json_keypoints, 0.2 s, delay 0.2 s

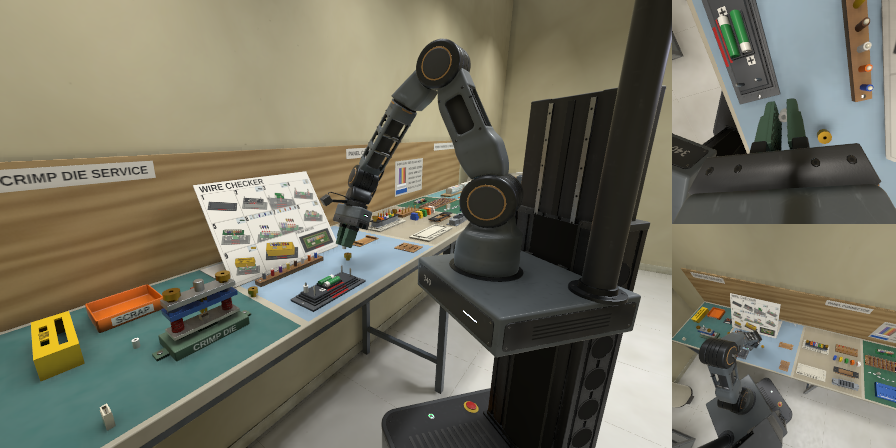R 351 -216 90, 37 22 -90, 52 -86 0, 11. Base. Camera 539 588 366, -19 -95 -26, -98 21 -3
{"arm": {"points": [306.2, -243.2, 198.0, 342.9, -203.0, 90.0, 358.9, -229.5, 90.0]}, "base": [0.0, 0.0, 0.000]}

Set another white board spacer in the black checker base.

{"arm": {"points": [318.8, -199.4, 187.0, 353.1, -157.1, 79.1, 369.7, -180.1, 79.1]}}
